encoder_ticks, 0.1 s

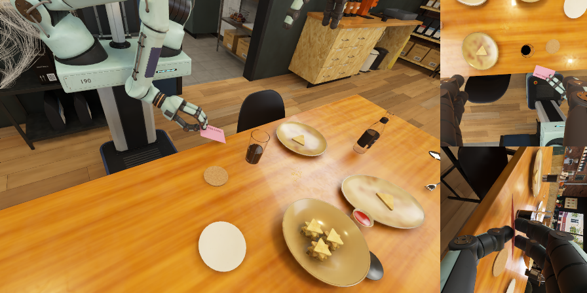R joints -51 82 -16 132 29 -101 34, 450 174 840, 61 67 -42, 29 31 91, 0, tips 0 -11 175, 15 9 178, -15 10 177. L joints -3 25 -12 63 -50 110 46, 612 405 1268, 0 0 -100, 0 -100 0, 152, tips 0 92 177, 15 -91 178, -15 -91 178. Torso joints 573. Camera 1024 -175 1383, -56 45 -69, 52 84 13
1471,2979,1861,3555,2375,893,2430,0,0,-11,175,15,9,178,-15,10,177,2014,2331,1907,2760,1478,3296,2571,152,0,92,177,15,-91,178,-15,-91,178,573

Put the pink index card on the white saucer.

1480,2975,1851,3544,2367,910,2430,0,0,-5,173,15,1,175,-15,4,175,2014,2331,1907,2759,1478,3296,2571,152,0,92,177,15,-91,178,-15,-91,178,573
